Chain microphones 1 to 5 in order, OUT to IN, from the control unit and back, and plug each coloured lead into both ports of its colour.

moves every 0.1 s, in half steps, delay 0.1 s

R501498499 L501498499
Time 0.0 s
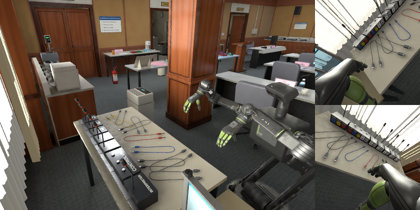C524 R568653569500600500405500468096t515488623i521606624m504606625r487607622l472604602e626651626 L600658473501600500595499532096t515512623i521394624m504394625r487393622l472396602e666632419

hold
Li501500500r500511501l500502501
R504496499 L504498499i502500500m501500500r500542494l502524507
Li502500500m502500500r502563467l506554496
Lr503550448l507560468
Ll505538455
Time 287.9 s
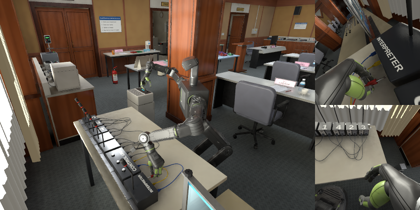C524 R473640675535587466407535493044t515517624i524576625m507577625r490541566l479539560e541618727 L491700449497600497434500575008t515469625i525446626m506446625r490457556l478458551e548628466

L494498494
L493498496
L489498494t503484496i497508497
L487496493t503483495i497509497m500507497
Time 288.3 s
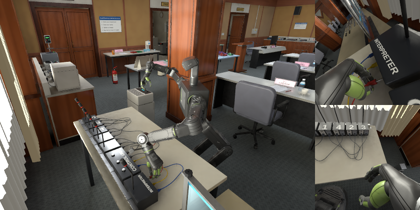C524 R474640675535587466407535493044t515517624i524576625m507577625r490541566l479539560e541618727 L490700448497600497434500575007t514468624i524446626m506446625r490457556l478458551e547628466

Lt504481494i497510496m500509495
L489496497500500503500
Lt506482494
hold
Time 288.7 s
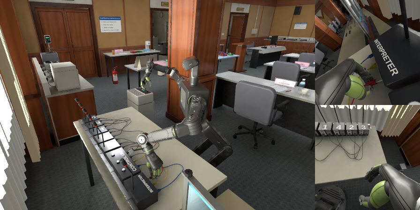C524 R474640676535587466407535493044t515517624i524576625m507577625r490541566l479539560e541618727 L490700448498600498434500575007t513467624i523446626m507445625r490457556l478458551e547628466

hold
L496496504e503492500
L507496513
L521498519
L532500521t503485495i498510496m499507496
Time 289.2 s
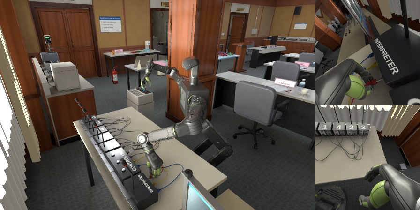C524 R473640675535587466407535493044t515517624i524576625m507577625r490541566l479539560e541618727 L491700450497600497434500575007t515468625i524446626m507446625r490457556l478458551e549627466

L532498519t502487497i498509497m499506498
L527498516t502487496
Lt502486496m499505498
L504498504
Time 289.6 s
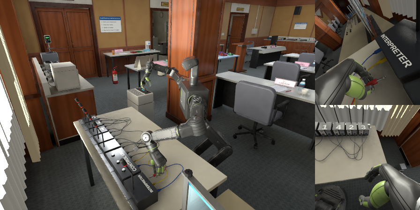C524 R474640675535587466407535493044t515517624i524576625m507577625r490541566l479539560e541618727 L497700453496600497434500575008t516469625i524446626m506447625r490457556l478458551e554628464

hold
hold
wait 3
L501498501
hold
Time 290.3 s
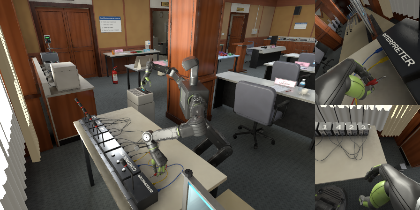C524 R473640675535587466407535493044t515517624i524576625m507577625r490541566l479539560e541618727 L497700454497600497434500575008t516469625i524446626m506447625r490457556l478458551e554628464

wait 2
L490498490506500492500
L478496480510498485500
L470496479509498489500
L473496481
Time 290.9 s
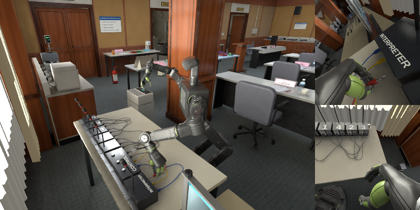C524 R474640675535587466407535493044t515517624i524576625m507577625r490541566l479539560e541618727 L495700452502600501434501575008t516469625i524446626m506447625r490457556l478458551e549627466

L482498487
L490498493
L494498494
L494498494t501486496m500504498
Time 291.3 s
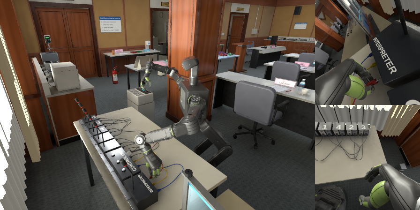C524 R473640675535587466407535493044t515517624i524576625m507577625r490541566l479539560e541618727 L490700449504600503433501575008t516469625i524446626m506447625r490457556l478458551e544627467

L492498494
L492498494
hold
hold
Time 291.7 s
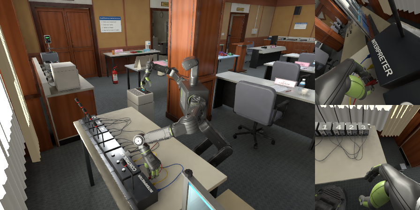C524 R473640675535587466407535493044t515517624i524576625m507577625r490541566l479539560e541618727 L489700447504600503433501574008t515469625i524446626m506446625r490457556l478458551e542627468

hold
L494498497t502477492i497513494m500509495r500500501l500500501
L487498493t504466485i496519491m499514492
L483498491t505460480i495521489m498517490
L483498491t506457476i495524487m498519488r500500499
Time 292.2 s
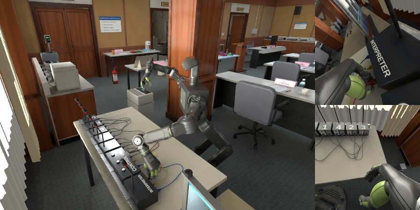C524 R474640675535587466407535493044t515517624i524576625m507577625r490541566l479539560e541618727 L487700446504600503433501574006t515468625i522446626m507447625r490457557l478458551e540627469

L482498493t507454472i495526485m497521486
L477498491t508453471i493527485m497522486
L473498490i493527484m498523485l501500499
L473500490
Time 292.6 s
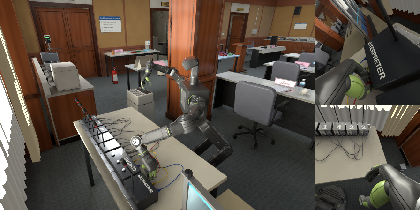C524 R474640676535587466407535493044t515517624i524576625m507577625r490541566l479539560e541618727 L485700445505600503433501574005t514466624i524446626m506446625r490457556l478458551e538627470

L475500491i493528484
L472498489t509453470i494526486
L470498490
L473498490
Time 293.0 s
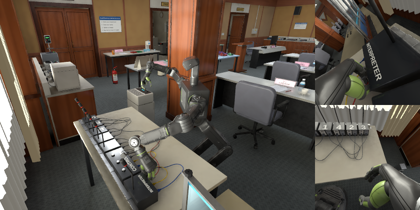C524 R474640676535587466406535493044t515517624i524576625m507577625r490541566l479539560e541618727 L484700444506600503433501574005t513466624i523446626m506446625r490457556l479458551e535628471

L489498494
L501496499
L507496501
L507498504
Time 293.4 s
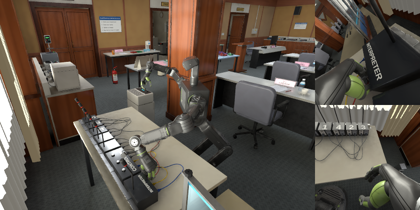C524 R474640676535587466407535493044t515517624i524576625m507577625r490541566l479539560e541618727 L484700445505600503433501574005t514466624i523445626m506446625r490457556l479458551e537627470

hold
Lt508452470i493529485m498525484
hold
hold
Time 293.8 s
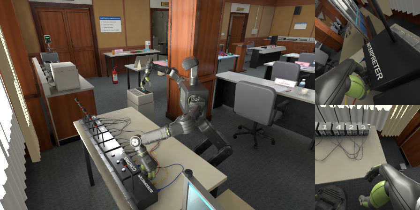C524 R473640675535587466407535493044t515517624i524576625m507577625r490541566l479539560e541618727 L484700445504600502433501575005t515466624i524446626m506447625r490457556l479458551e538627469

L501498501t508452471i492528485m498524485
L497498500t505463481i495518491m499513491r500501502l500501501
Lt501491497i500496499m500492499r500501503l501502505
L499496501t500514501i499482500m501480501r500502508l500501506
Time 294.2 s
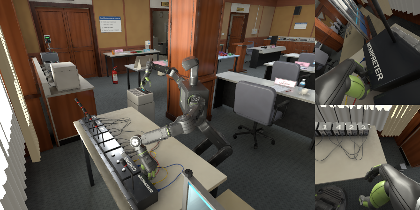C524 R473640675535587466407535493044t515517624i524576625m507577625r490541566l479539560e541618727 L484700445504600503433501574005t516466624i527446626m507447624r490458557l478459551e538627470

L501476510t499519501i497480499m499477501r500501505l500502507
L506456523500504500500t499520500i498481499m499482501l500501504e514480494
L500444557500516500500t500508499i498492499m499493500r500500502l500501503e513474496
L491446588500528500500t500501500
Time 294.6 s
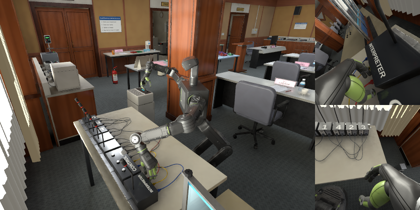C524 R473640675535587466407535493044t515517624i524576625m507577625r490541566l479539560e541618727 L484694448504600503435501576045t515484624i524424625m506423625r490459563l478461559e540624469

L480462607499540501500i500501500r500500502
L471480616499546501500r500500502
L467494617500546500500
L464498617501546501500
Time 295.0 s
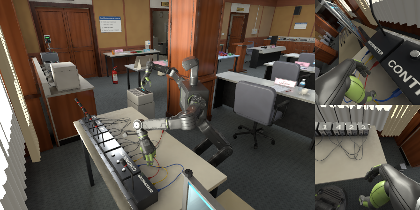C524 R473640675535587466407535493044t515517624i524576625m507577625r490541566l479539560e541618727 L479687472504600500461501592045t515483625i524424625m506423625r490459566l478461560e536621471

L465498616501546501500e450484529
L468498616501548501500e450480532
L470496617501550501500
L472496617501550501500
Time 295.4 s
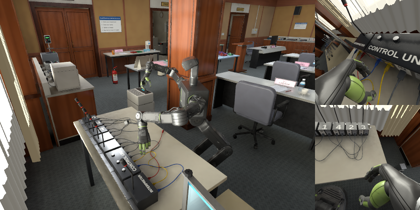C524 R473640675535587466407535493044t515517624i524576625m507577625r490541566l479539560e541618727 L471687498503600499496501600045t515483625i524424625m506423625r490459566l478461560e525618478

L479498619503552503500
L485498619503554503500
L494498619503556503500
L503498620503560503500
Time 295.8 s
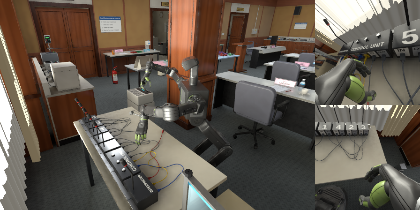C524 R473640676535587466407535493044t515517624i524576625m507577625r490541566l479539560e541618727 L466687524501600499536501593045t515483625i524424625m506423625r490459566l478461560e514616487

L515498617501564501500e464486544
L528496616503566503500e469484545
L543496612504568501500
L554498606504570501500
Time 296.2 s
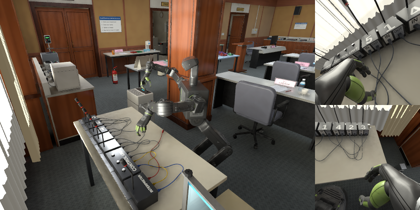C524 R473640676535587466407535493044t515517624i524576625m507577625r490541566l479539560e541618727 L469687547500600499571501571045t515483625i524424625m506423625r490459566l478461560e508614495

L564498599504570501500
L572498595503570500500
L574498595503570500500
L570498594503566500500
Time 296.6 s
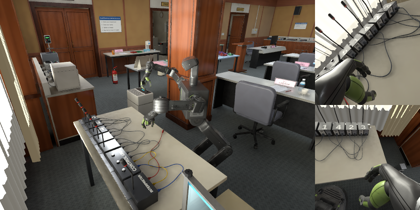C524 R473640676535587466407535493044t515517624i524576625m507577625r490541566l479539560e541618727 L483687570499600501597500525045t515483625i524424625m506423625r490459566l478461560e503613502

L559498588504550499500
L546498578504532499500
L531498562503516500500
L517498545e484496561
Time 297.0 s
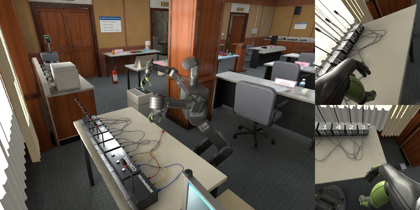C524 R473640676535587466407535493044t515517624i524576625m507577625r490541566l479539560e541618727 L495687590501600503599500487045t515483625i524424625m506423625r490459566l478461560e497613515

L508498526
L504496507
hold
L501498496
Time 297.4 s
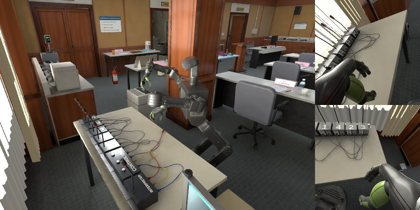C524 R473640676535587466407535493044t515517624i524576625m507577625r490541566l479539560e541618727 L498687596501600504599500485045t515483625i524424625m506423625r490459566l478461560e495613523

hold
hold
hold
L501500496
hold
